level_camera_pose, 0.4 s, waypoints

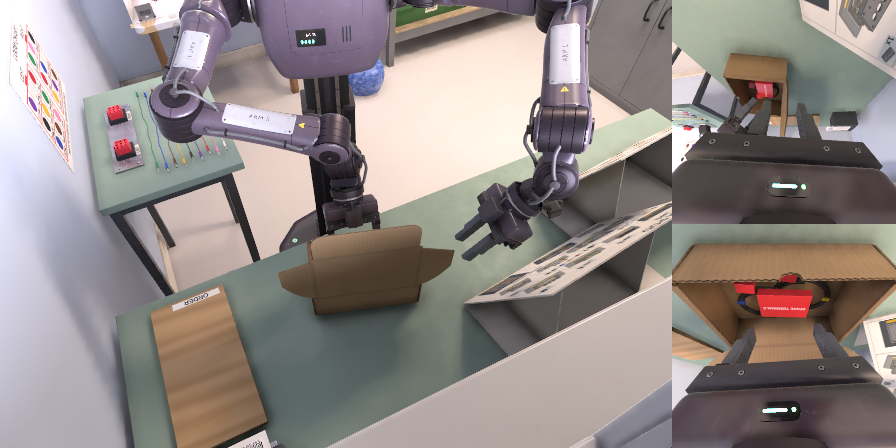R -2 813 576, 11 86 -50, 98 -1 21, 83. L 208 719 520, -58 81 -7, 12 0 -99, 36. Base. Camera 1764, -5 78 63, 100 6 0
R500703394511586450598499521083 L552680380442581493512500401036 B500500500

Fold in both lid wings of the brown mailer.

R488692394531585457584498555036 L552679380442581493512500401036
